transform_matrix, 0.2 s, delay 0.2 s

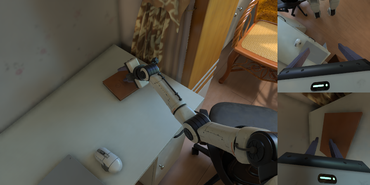R 385 -856 801, 42 -59 -69, -40 57 -72, 46. L 435 -70 1192, 0 0 -100, 0 100 0, 128. Camera 387 -19 1777, -6 -59 -80, -100 10 0
right matrix: -0.819 -0.396 0.415 0.385 -0.574 0.567 -0.590 -0.856 -0.002 -0.722 -0.692 0.801; gripper: 0.046
left matrix: -1.000 -0.001 0.000 0.435 -0.001 1.000 0.000 -0.070 0.000 0.000 -1.000 1.192; gripper: 0.128

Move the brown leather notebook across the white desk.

right matrix: -0.819 -0.397 0.415 0.385 -0.574 0.567 -0.590 -0.856 -0.001 -0.722 -0.692 0.790
